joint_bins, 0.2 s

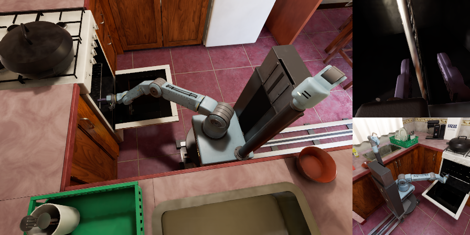R joints 40 90 20 50 111 56 -89, 803 -348 491, 100 -1 0, 0 0 -100, 36. Torso joints 223. Camera 394 437 1626, -9 -45 -89, -99 15 2

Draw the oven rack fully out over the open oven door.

124 134 127 113 126 122 138 126 128
